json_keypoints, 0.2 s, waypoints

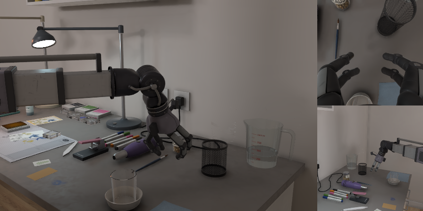R 247 -716 97, 24 -27 -93, -62 -78 7, 65, tips 19 -46 147, 18 36 137, -18 34 135, -18 -33 134. Camera -660 -611 474, 97 -7 -25, -7 -100 -1
{"arm": {"points": [218.3, -683.7, 208.6, 273.5, -682.5, 93.8, 220.6, -749.5, 99.5], "thumb": [18.5, -45.9, 146.7], "index": [18.4, 35.6, 136.8], "middle": [-18.4, 33.9, 134.8], "ring": [-18.4, -32.8, 134.4]}}

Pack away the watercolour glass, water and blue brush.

{"arm": {"points": [280.8, -696.5, 203.9, 319.8, -693.3, 85.4, 275.6, -745.2, 89.1], "thumb": [18.5, -36.8, 136.9], "index": [18.4, 24.7, 130.4], "middle": [-18.4, 23.0, 130.7], "ring": [-18.4, -23.5, 130.6]}}
